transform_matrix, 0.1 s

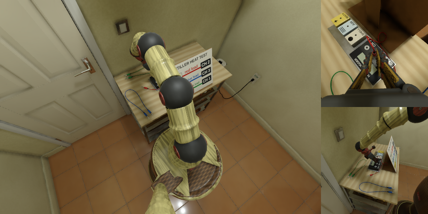R 606 -279 100, -43 -44 -79, -73 68 2, 13. Base. Camera 31 152 957, 35 -27 -90, -60 -80 0
matrix: -0.530 -0.733 -0.427 0.606 -0.588 0.680 -0.438 -0.279 0.611 0.019 -0.791 0.100; gripper: 0.013
base: 0.000 0.000 0.000

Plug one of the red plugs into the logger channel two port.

matrix: -0.595 -0.729 -0.339 0.604 -0.648 0.684 -0.334 -0.281 0.476 0.021 -0.879 0.101; gripper: 0.000
